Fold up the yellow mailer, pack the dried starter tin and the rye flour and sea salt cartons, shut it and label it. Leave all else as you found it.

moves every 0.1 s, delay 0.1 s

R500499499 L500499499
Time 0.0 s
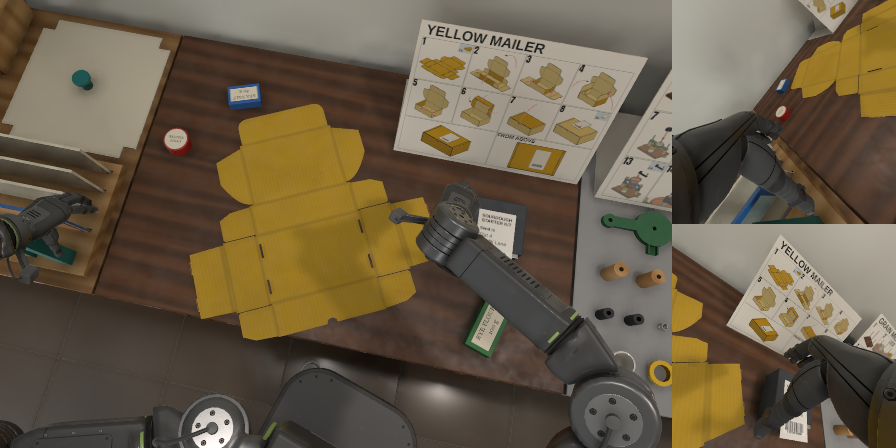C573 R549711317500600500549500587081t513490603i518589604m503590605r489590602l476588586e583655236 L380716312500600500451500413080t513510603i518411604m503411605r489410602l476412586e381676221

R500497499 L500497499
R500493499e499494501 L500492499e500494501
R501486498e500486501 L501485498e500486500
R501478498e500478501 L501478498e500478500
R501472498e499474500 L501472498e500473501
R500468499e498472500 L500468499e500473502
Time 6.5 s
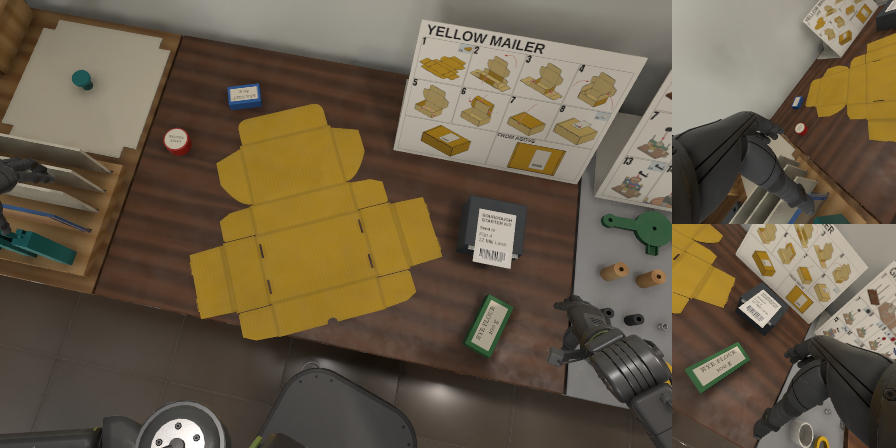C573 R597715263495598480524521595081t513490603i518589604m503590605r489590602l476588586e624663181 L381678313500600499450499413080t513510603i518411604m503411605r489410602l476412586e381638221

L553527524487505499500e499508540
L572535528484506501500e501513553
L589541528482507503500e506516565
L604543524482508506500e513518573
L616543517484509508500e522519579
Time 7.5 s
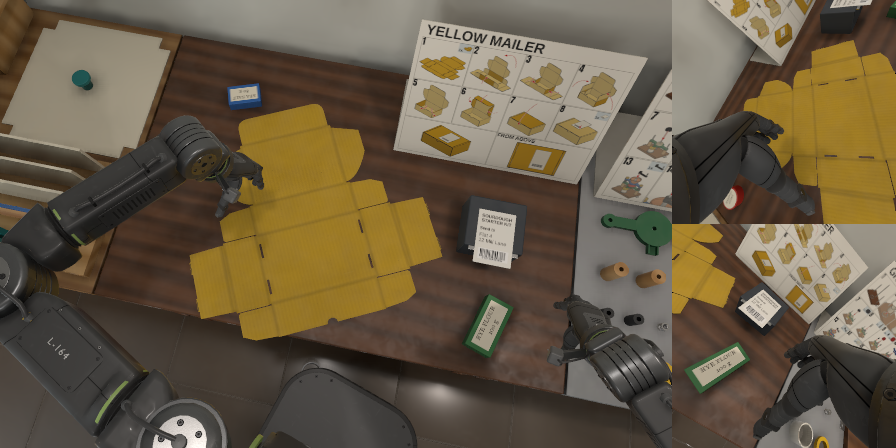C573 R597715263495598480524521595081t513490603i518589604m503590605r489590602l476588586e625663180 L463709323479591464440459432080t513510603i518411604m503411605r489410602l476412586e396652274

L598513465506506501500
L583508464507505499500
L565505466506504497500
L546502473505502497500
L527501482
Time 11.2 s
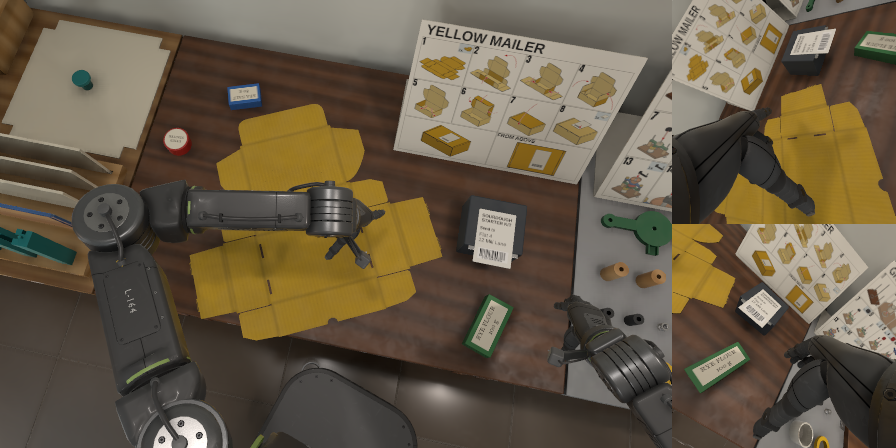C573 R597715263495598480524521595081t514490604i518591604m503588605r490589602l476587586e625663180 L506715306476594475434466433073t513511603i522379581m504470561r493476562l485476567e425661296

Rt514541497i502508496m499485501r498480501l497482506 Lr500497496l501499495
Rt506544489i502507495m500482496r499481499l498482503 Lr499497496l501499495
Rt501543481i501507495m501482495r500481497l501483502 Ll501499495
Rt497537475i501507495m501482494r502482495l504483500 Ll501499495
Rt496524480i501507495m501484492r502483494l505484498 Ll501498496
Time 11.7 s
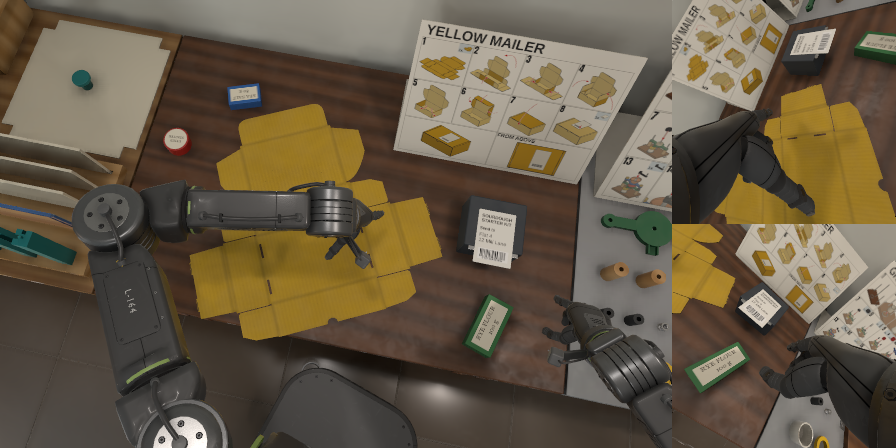C573 R597715263495598480524521595024t537544596i521601599m503559603r488559603l473561594e625663180 L506715306476594475434466433073t513511603i522381583m504470561r492472555l485475559e425661296

Ri501507495m500485491r502484492l506485497 Ll500498496
Ri501507495m500486490r502485491l506485495 Ll500498496
Rt501501498i500507495m500487489r502486490l506486493 Ll500498496
Rt504500498i500507494m501489488r502487488l503489494 Ll500498497
Ri500506494m500490487r502489488l505493495
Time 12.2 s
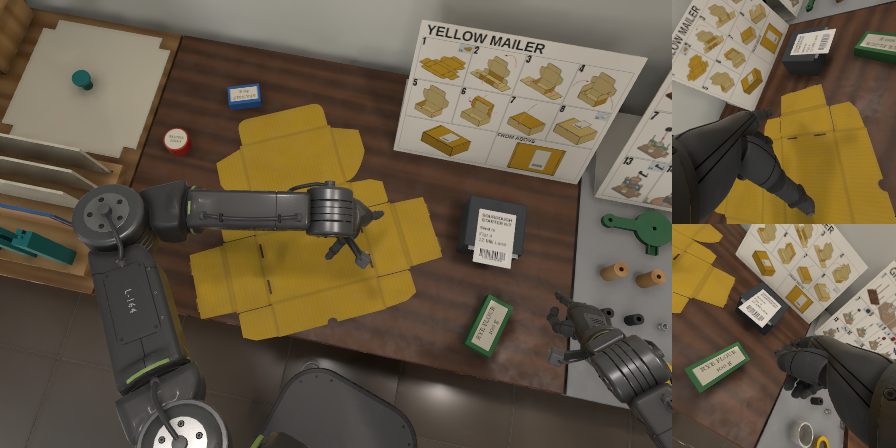C573 R597715263495598480524521595000t534568576i521609593m504536590r491534591l480538590e625663180 L506715306476594475434466433073t513511603i522381583m504470561r492472554l483473553e425661296

Rt504501498i501506494m501492488r501491488l506494495
Rt504501498i501506494m500496490r501494490l506495495
Rt502500499i501506494m500499492r500497492l506496495
Rt499498501i501506494m500501494r500499493l505498496
Rt498499501i501506493m500501494r500501494l504499496
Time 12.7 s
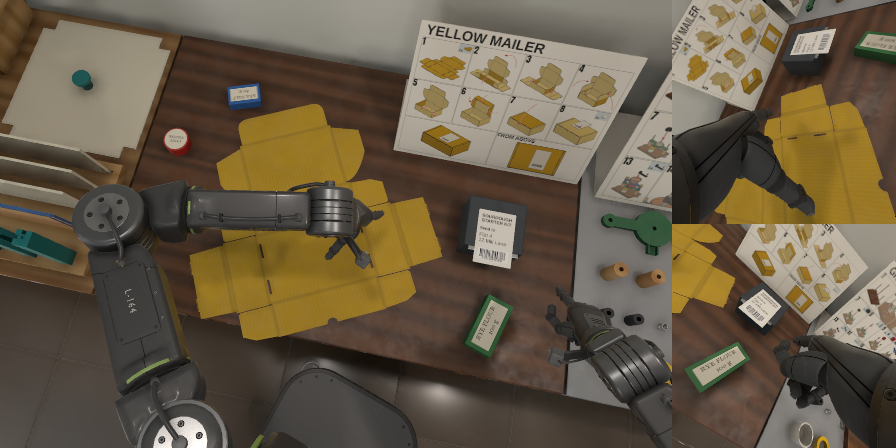C573 R597715263495598480524521595000t540569573i522614588m505525573r493521574l483529583e625663180 L506715306476594475434466433073t513511603i522381583m504470561r492472554l483471551e425661296

Ri501505493m500502494r500501495l503499496
Rm500502494r500501495l503499496
Rt499500500m500502495r500502495l503499496
Ri500503496m500503495r500502495l503499495
Rm500502497r499502495l503499495
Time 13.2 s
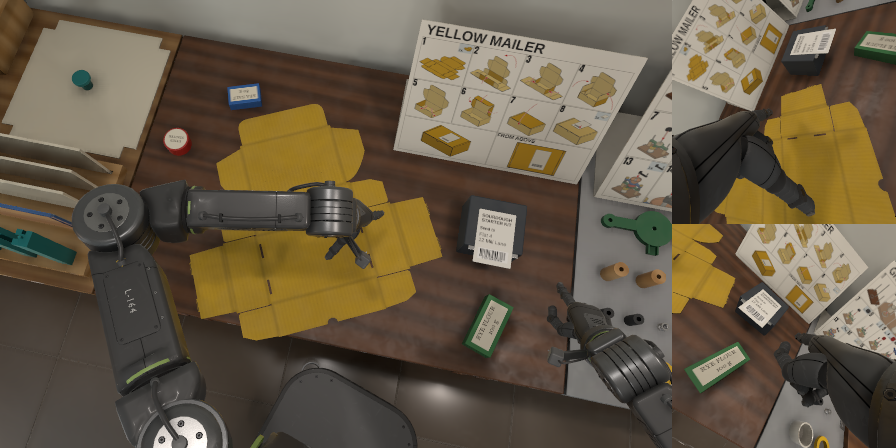C573 R597715263495598480524521595000t538568575i523619583m505528564r493522565l485527577e625663180 L506715306476594475434466433073t513511603i522381583m504470561r492472554l483471551e425661296

Rt499500500r499502495l502499495 B499504504
Rr499502495l502499495 B496515516
R497499500r500503496l502499495 B491529531
Rr500503496l501499495 B486542544
Rl501499495 B483551553
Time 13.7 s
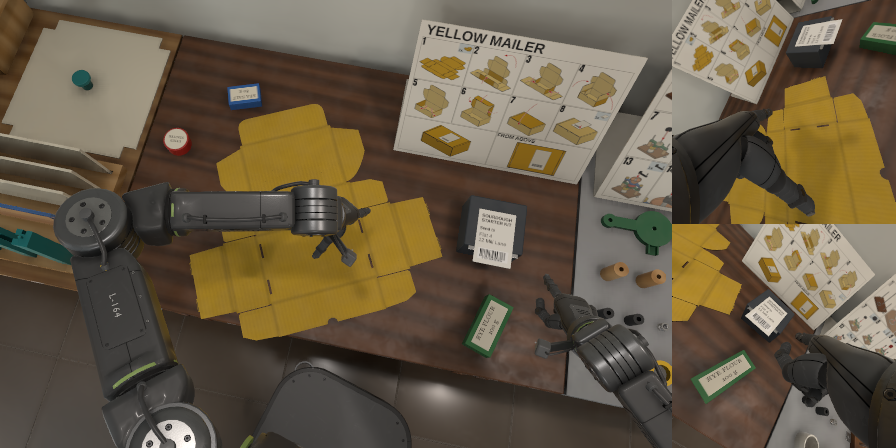C573 R589715269495598480520521596000t536568575i522620583m505530561r492526557l486525571e618663188 L496714307476594475438465430073t513511603i522381583m504470561r492472554l483471551e414661294

Rl501500495 B481556558
Rl501500495 B481555558
Rl501500495 B483550554
Rl500501495 B486542545
Rl500501496 B490530532
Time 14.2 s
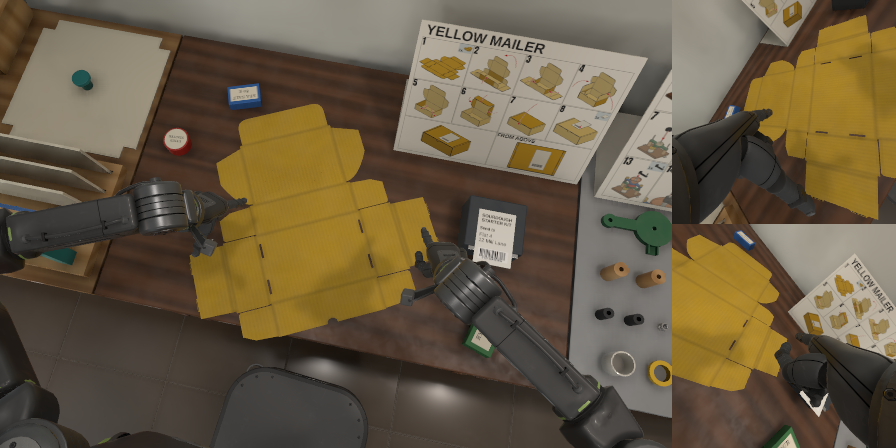C573 R538714290500598479500521598000t536568575i522620583m505530561r492528554l486524563e587663217 L440715309483594470453466419073t513511603i522381583m504470561r492472554l483471551e365661280

Rl500501496 B495515516
Rl500501496
Rl500501496
Rl500502496
Rl500502496
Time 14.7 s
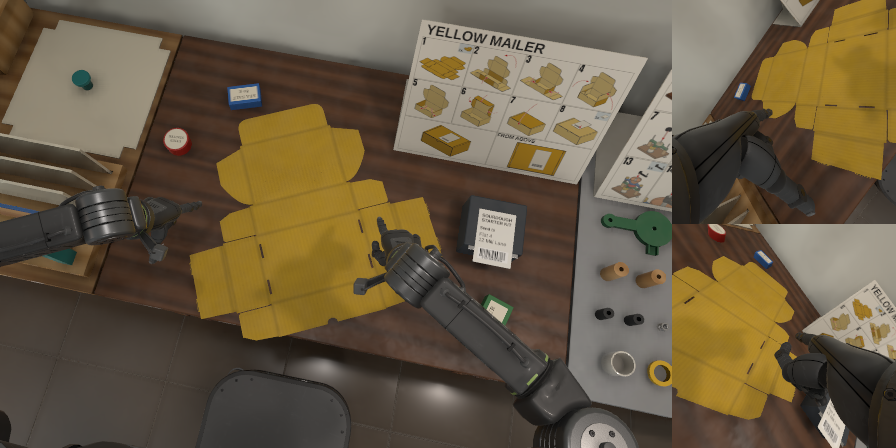C573 R525715294501598479494521598000t536568575i522620582m505530561r493529554l484526557e576663224 L426715308485594469458466416073t513511603i522381583m504470561r492472554l483471551e352661274

R495497498500500499500l500502496
Rl500502496
hold
hold
hold
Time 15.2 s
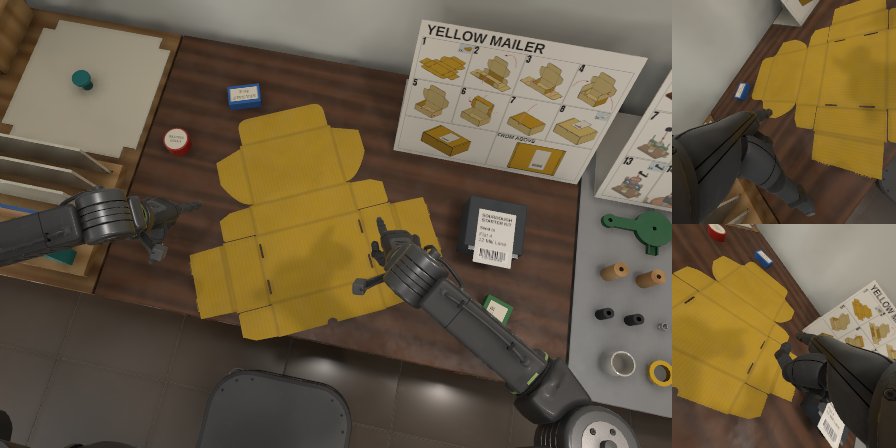C573 R524715294501598479495521598000t536568575i522620582m505530561r493528554l483528551e576663224 L425715308485594469458466416073t513511603i522381583m504470561r492472554l483471551e351661274

hold
hold
R503506505498499500500 L501507496498497500500e503499503
R508515513495498499500 L503516492497493501500e505498505
R513526524491497499500 L506527488494488502500e509498509
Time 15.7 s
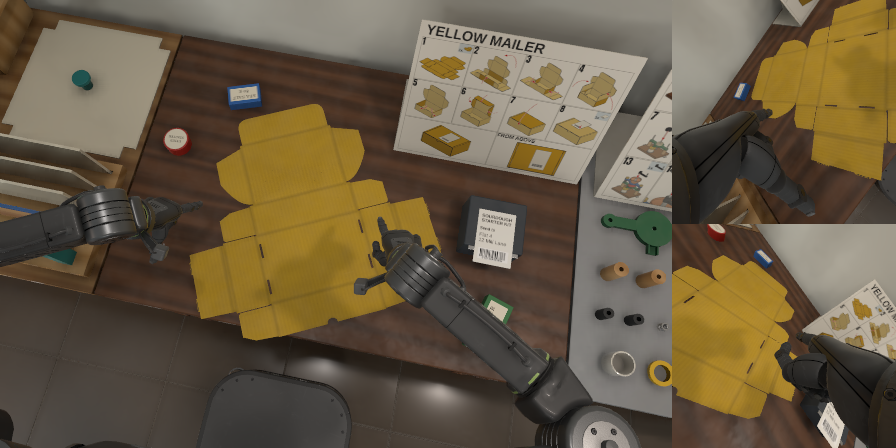C573 R525715295501598479494521598000t536568575i522620582m505530561r493528554l483529551e576663224 L425715307485594469458465416073t513511603i522381583m504470561r492472554l483471551e351661274

R517534532488496498500 L507534485493485502500e512498511
R519539537486495498500 L508538484492483502500e515503512
R520540538486494498500 L508539484491482502500e516509511
R520540539486494498500 L508539485491482502500e517514510
R519539538487495497500 L508538486492483502500
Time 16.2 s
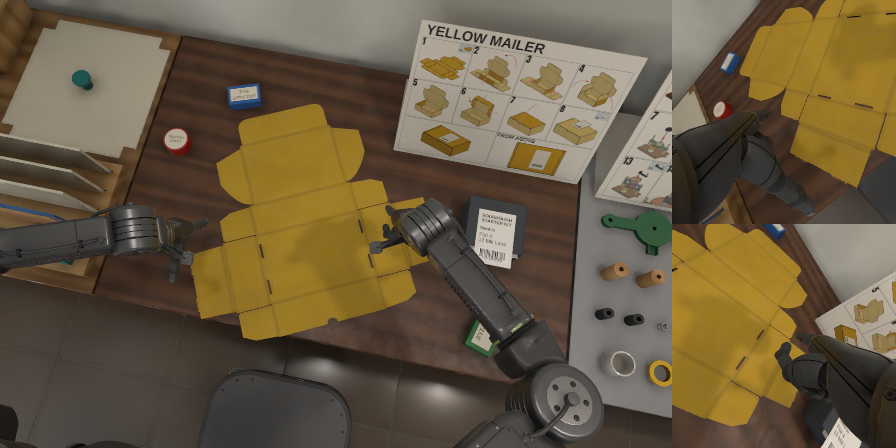C573 R532730308505592461489539591000t536568575i522620582m505530561r493528554l483529551e568668238 L429730301491589456479455413073t513511603i522381583m504470561r492472554l483471551e357661278

R516534533489496497500 L507533488493486501500
R512526525492497498500 L505526490495489501500
R507515514 L503515494497493501500
R503506505499499499500
L501501498500499500500
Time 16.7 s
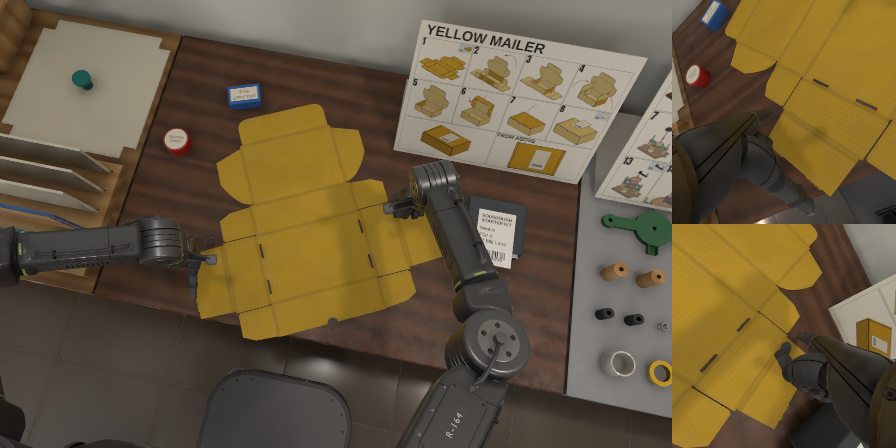C573 R539743321509584446484555582000t536568575i522621582m505530561r493528554l483529551e551674254 L432743296499584446498446416073t513511603i522381583m504470561r492472554l483471551e362668281

hold
Ri500501499
R500500499 L500501500
R498507501 L500507502
R497514502 L501514504
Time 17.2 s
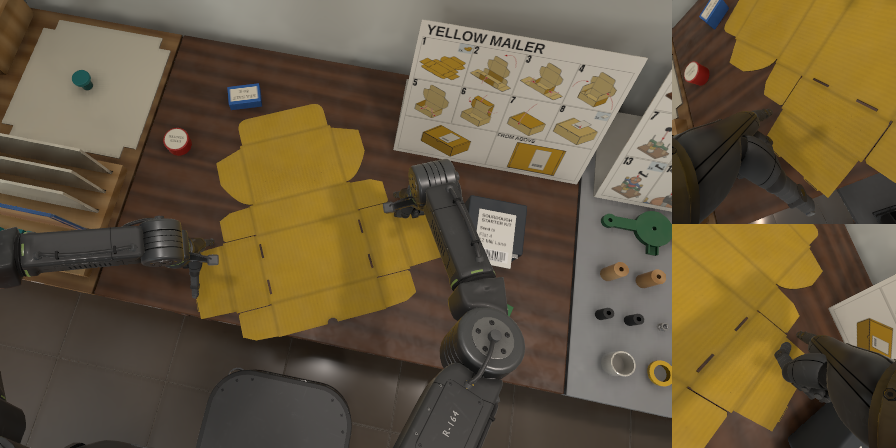C573 R539744321510584447485554583000t536568575i523621581m505530561r493528554l483529551e550674254 L432744296499584446498446416073t513511603i522381583m504470561r492472554l483471551e362669281

R496518503i500499500 L502517504
R497518503 L502517504
R498515501i500499500 L501514502
R499511500 L500510500
L500505499
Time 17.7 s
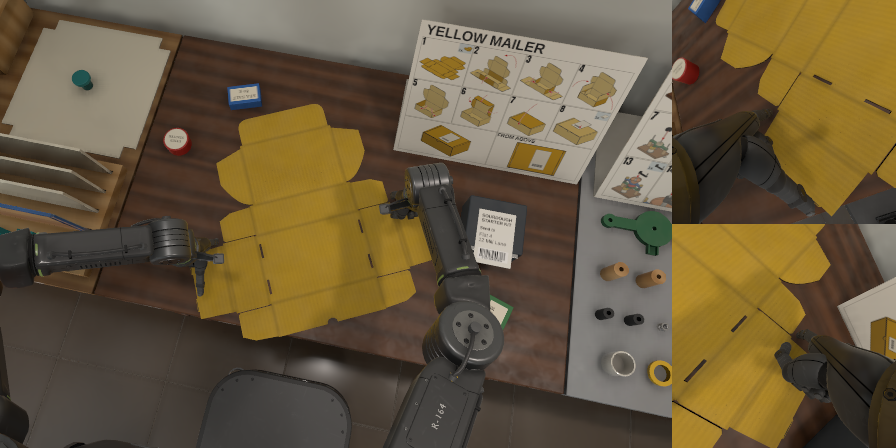C573 R538751323510584446484555582000t536568575i522620581m505530561r493528554l483529551e545677257 L433751298499584445498445416073t513511603i522381583m504470561r492472554l483471551e365672281

Li501495493
Ri500499503
Ri500496506 L500501500i502495493
Ri500495506 Li502495493
R500501497i500497504 L499501499i502495493
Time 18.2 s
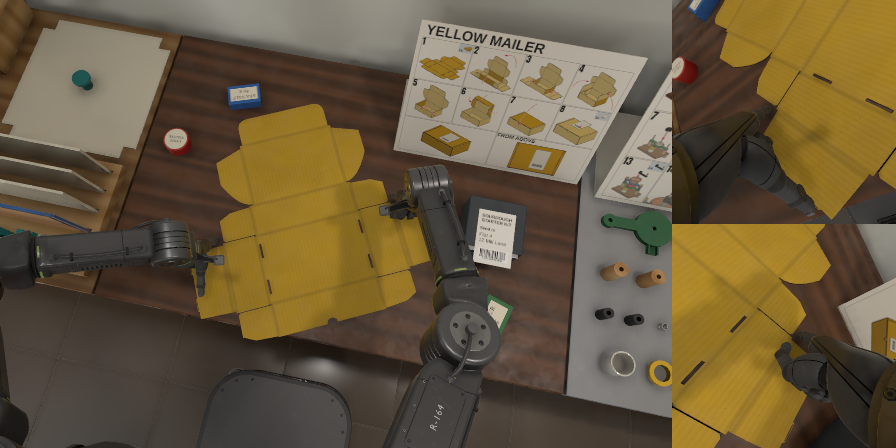C573 R538752323510585448484553583000t536568575i522620583m505530561r493528554l483529551e544678257 L433752298499584446498446416074t513511603i523377578m504470561r492472554l483471551e365673281

R500502490i500498501 L497501497500501500500i501496492
R500502482i500501498 L495502494500503500500i500500499
R499501476498501499500i501503495 L493502492500505500500i498502503
R499501472i502500498 L491502492499506500500i497503505
R498500470498502500500i502498501 L489501494499507500500i496503505
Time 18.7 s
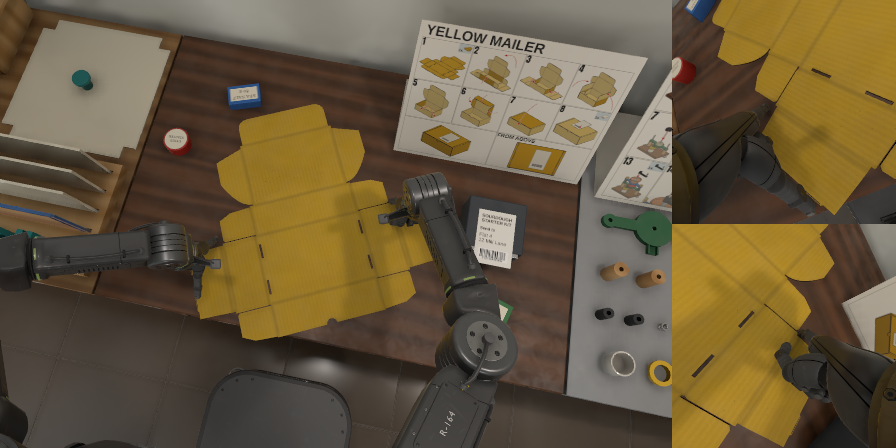C573 R538752318510585448485553583000t536568575i522623578m505530561r493528554l483529551e549678253 L431753297497584446495446416076t513511603i524374575m504470561r492472554l483471551e364673280

R496500468499503500500i502495506e524497480 L487501495499507500500i496503505
R495500466499503500500i501495507e523496480 L486501496499508500500i496505506
R494500465i500495507 L487501496499508501500i496505507
R494500464498502501500i499495507 L487501496499508501500i498507509
R494501465498502501500i498495507 L488502496499508501500i499511512
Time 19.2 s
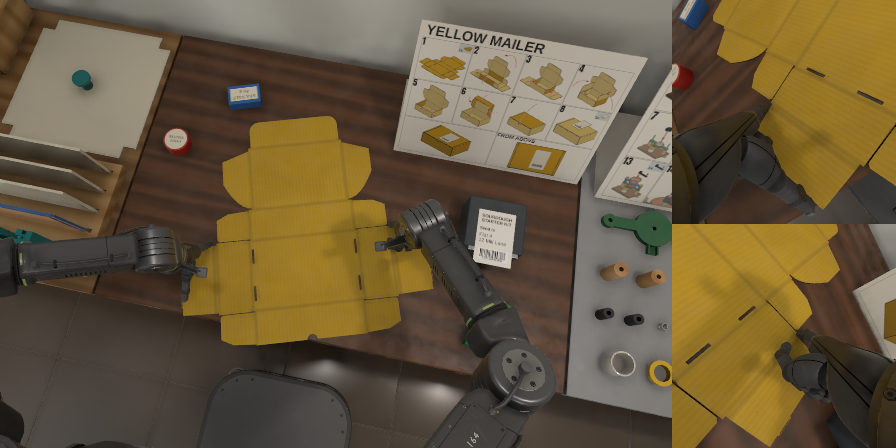C573 R536752305508585448488553584000t536568575i523621580m505530561r493528554l483529551e560677243 L425753295491585448485447417075t513511603i521376576m504470561r492472554l483471551e360671278

R493501465498503500500i497495507 L488502496498508501500i500509511
R493501465498503500500i498494507 L488502496498508501500i501509510
R493501464498503500500i499495505 L488502495498508501500i501509509
R493501464i502499501 L489502495498508501500i501506506
R492501464498502500500i505505493 L489502495498508501500i500505505
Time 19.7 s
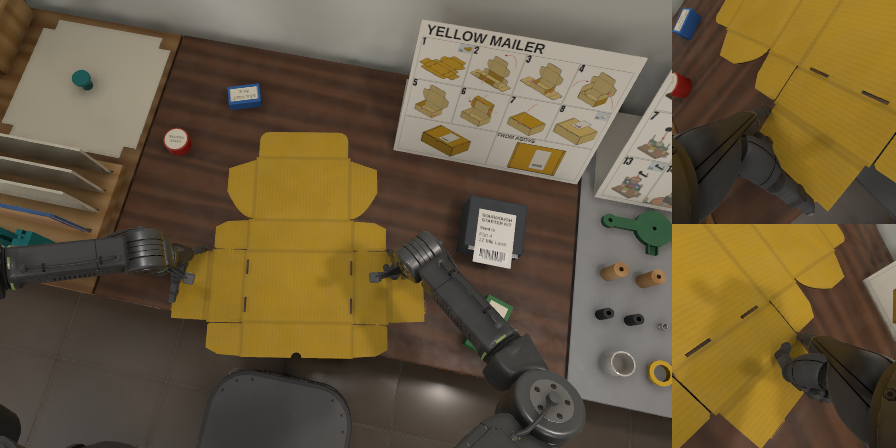C573 R533752290506585448492553585000t536568575i520619584m505530561r493528554l483529551e568676233 L421752295485585450474448419073t513511603i524379581m504470561r492472554l483471551e356670276

R491502463497502500500i507505493 L490503496497508501500i497506506
R491501464498503500500i508505493 L490502496497508501500i495508508
R491501465498503500500i507504492e508496485 L490502496498508501500i493510510
R491500467i503504492 L491502495498507502500i492512511
R491499471499502500500i498504493 L492502495498506502500i493512511
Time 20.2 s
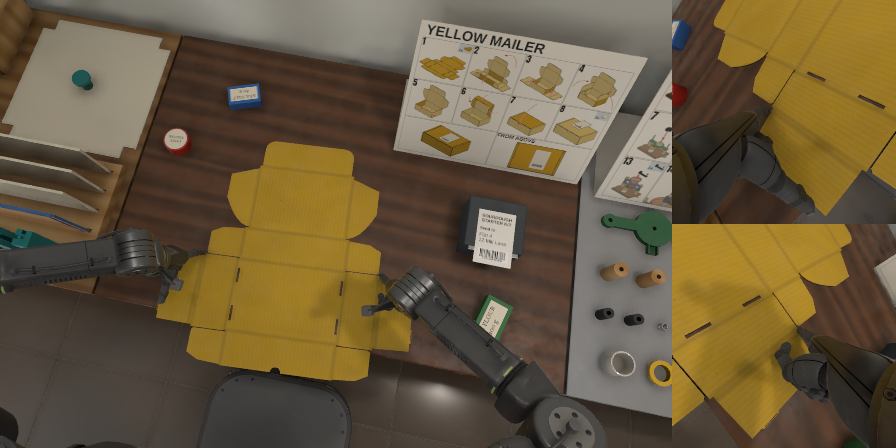C573 R530753275504585447495553584000t536568575i528625574m505530561r493528554l483529551e573675224 L417752294479585452464448423073t513511603i522379580m504470561r492472554l483471551e354669274

R491499475499503500500i492503495 L494503495497504502500i495510510
R492498479499504500500i489501499 L495502495497503502500i499508508
R494489486i491497504 L495496494i503506508
R498478494i495494508 L495488494i508507507e497492500
R502465504501498500500i501492511 L499479492499500500500i511505505e495488499
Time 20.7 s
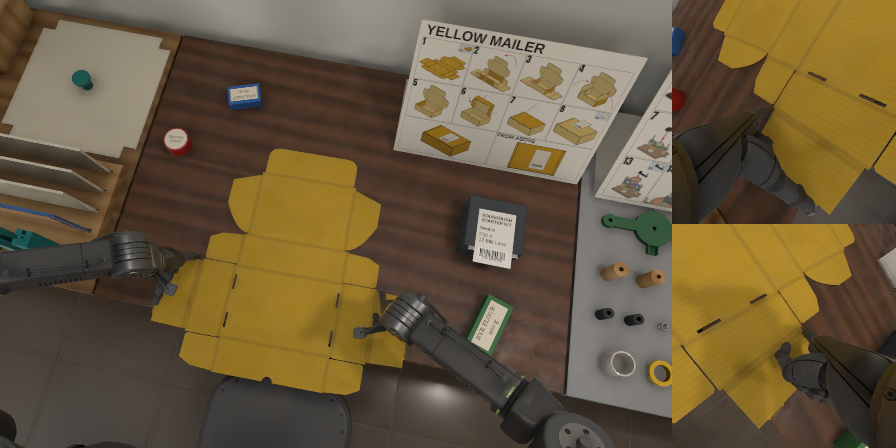C573 R526750265502584446499554584000t536568575i517626574m505530561r493528554l483529551e575674219 L415752292475585453461447425071t513511603i520383585m504470561r492472554l483471551e352668273

R506460511504494500500i504495507 L507473490501501499500i508498498
R512466519507488500500i505498503 L520481487505503497500i500494494
R516477526509484500500 L532494485508505495500i495494494
R519487531510482500500 L540505484509506494500
R519492534511481500500 L543509485510506493500i497497496
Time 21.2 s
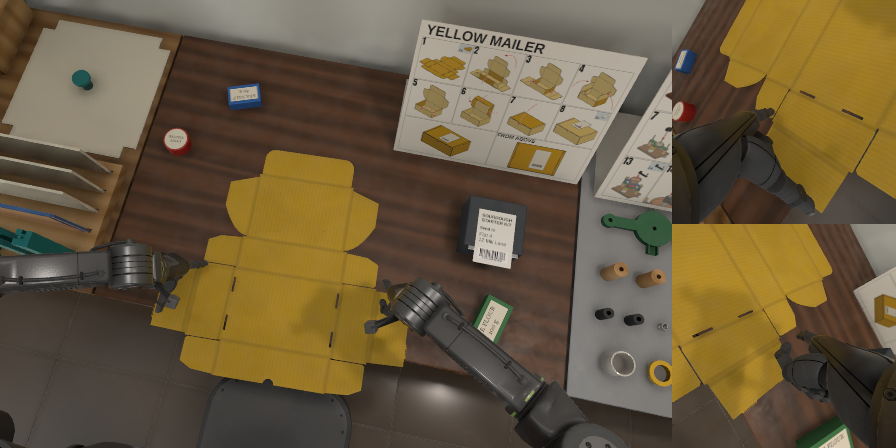C573 R531737273509588454486547587000t536568575i522620582m505530561r493528554l483529551e578668217 L422745288477588459456453424072t513511603i525381584m504470561r492472554l483471551e352665273

R519494534512481500500 L544510485510505493500
R519494535512481500500e500495504 L544510485510505493500
R519493536513481499500e499495506 L544510485510505493500i500497497
R519493536513481499500 L544510485510506493500
R518493537513481499500 L543510486510506493500i500498497e532522509
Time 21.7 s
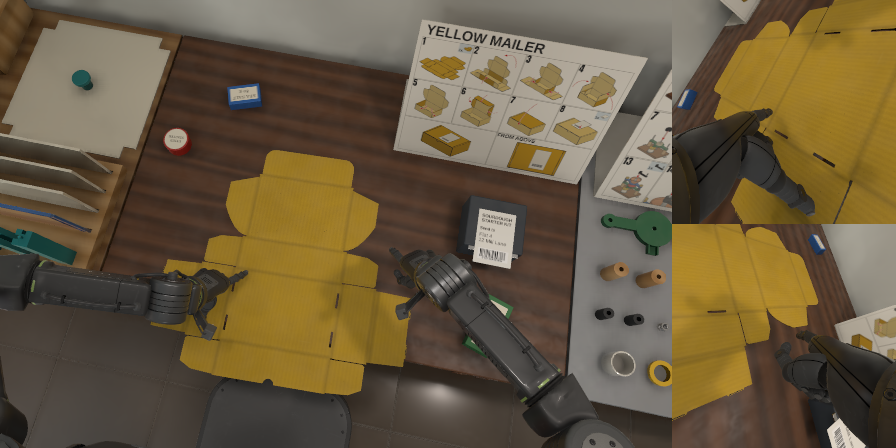C573 R540734290520595475460531586000t536568575i522620581m505530561r493528554l483529551e578666219 L442750282483595475445470422073t513511603i523379582m504470561r492472554l483471551e363675279

R518493537512482500500 L540510487510505493500i500501500e531521507
R516493536511483500500 L530512491508504495500e524518504
R513494532510485500500 L519513494
R508496521507490499500 L509510497502501498500
R503497509
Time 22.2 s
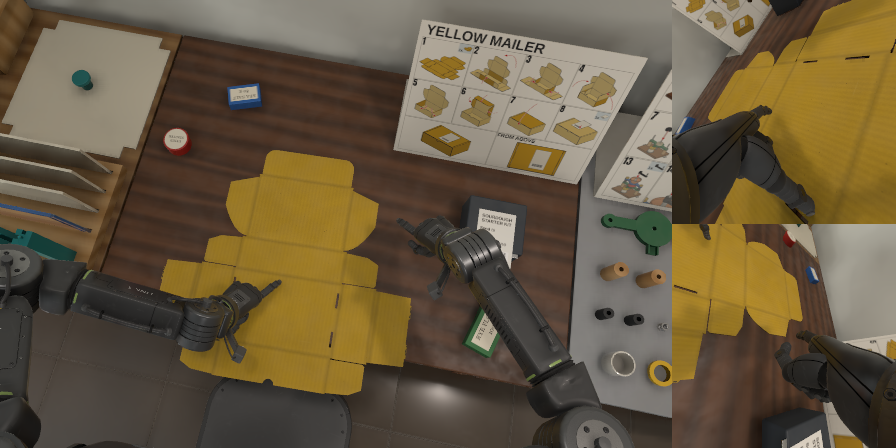C573 R548732306524597496439518577000t536568575i522620581m505530561r493528554l483529551e576666223 L456755278489598486439482423073t513511603i523380581m504470561r492472554l483471551e375684281

hold
hold
hold
B499500500
B490499500
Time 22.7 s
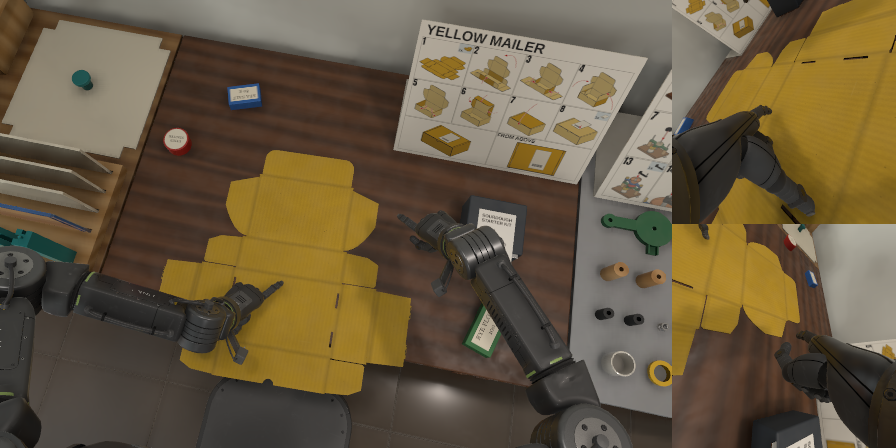C573 R548732308524597498437517576000t536568575i522620581m505530561r493528554l483529551e576666223 L457756278490599487438483423073t513511603i523380581m504470561r492472554l483471551e376685281

B476499499
B464498498
B460498498
B467498499
B482499499
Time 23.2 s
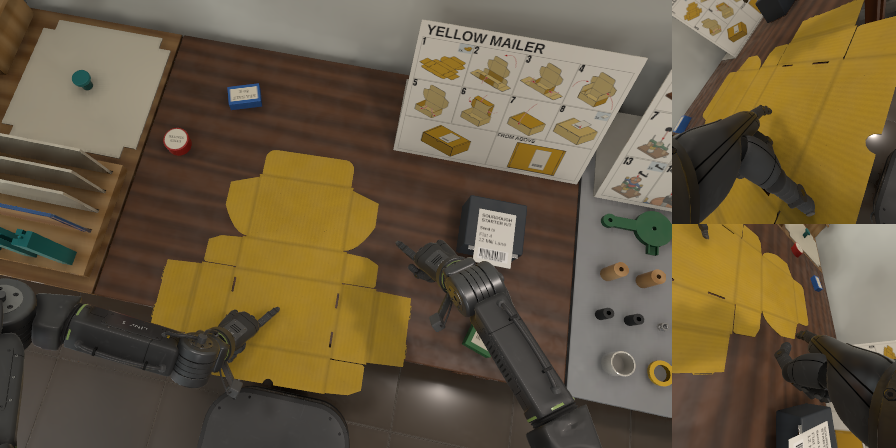C573 R546731291525597499438517576000t536568575i522620581m505530561r493528554l483529551e574666209 L454755262490599487438484423073t513511603i523380581m504470561r492472554l483471551e374685268

hold
hold
hold
hold
hold
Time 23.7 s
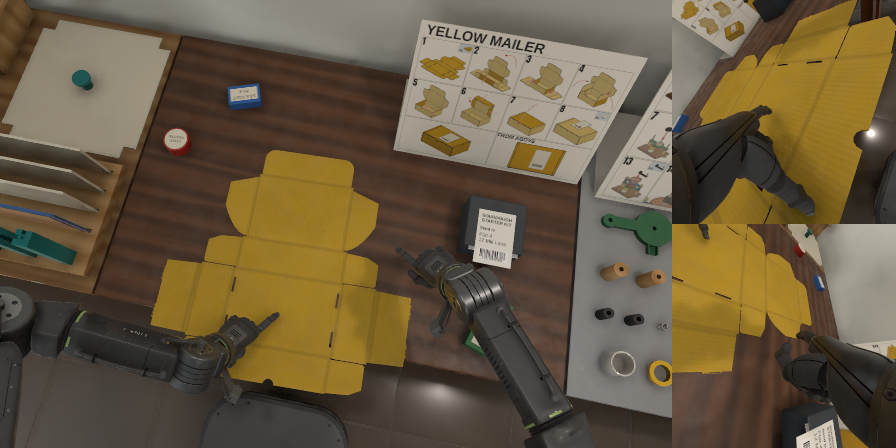C573 R546732291524597498438517576000t536568575i522620581m505530561r493528554l483529551e573667206 L455756262490599486438483423073t513511603i523380581m504470561r492472554l483471551e373685264

R499498497
L499500500
hold
hold
hold
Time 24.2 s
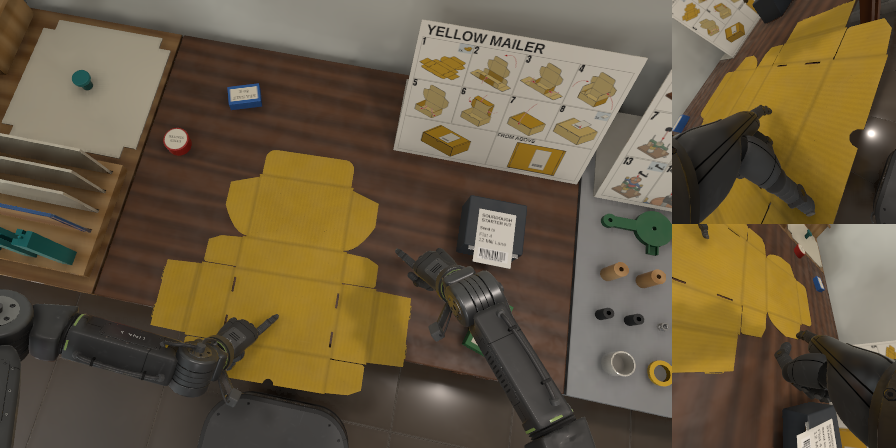C573 R546732290524597498438517576000t536568575i522620581m505530561r493528554l483529551e573666206 L454756261490599487438483423073t513511603i523380581m504470561r492472554l483471551e373685264

hold
R496502495498504500500 L499489499
R492505491495508500500 L497479501
R488508487492513500500 L489472508498498501500
R485509484490515500500 L478473516495496503500
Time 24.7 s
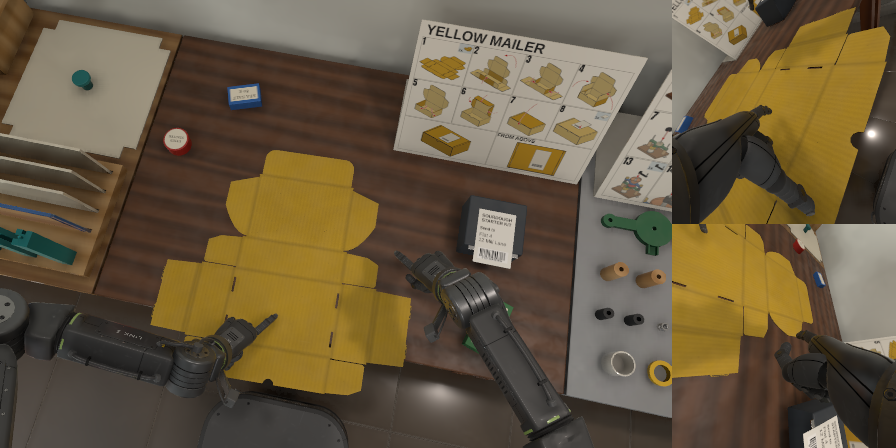C573 R545733288524597493442520579000t536568575i522620581m505530561r493528554l483529551e573667206 L454751261490599487438483423073t513511603i523380581m504470561r492472554l483471551e373683264

R484509483489517500500 L467480525492494505500
R483509484488517500500 L460489531490493507500e474471498
R483509485488517500500 L457495534489493507500e476473496
R483510486488517500500 L456497535488493507500
R483510486489518500500 L456497535489492507500
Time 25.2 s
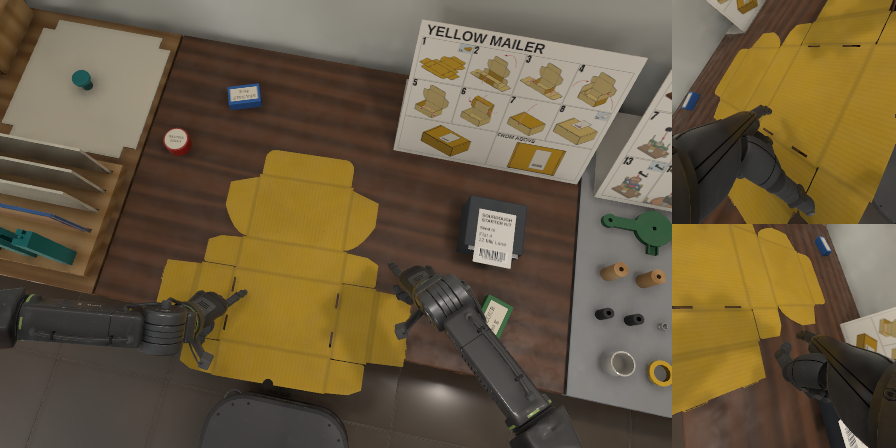C573 R538737280519594471464534587000t536568575i522620581m505530561r493528554l483529551e572668208 L439745273484595473447468421073t513511603i523380581m504470561r492472554l483471551e362672264

R483509486489518500500 L457497536489492507500
R483509487489517500500 L458497535489492507500
R484509488489517500500 L460498534490493507500
R485508490490515500500 L466498529492494506500
R488507492491513500500e493499513 L475499522494496504500
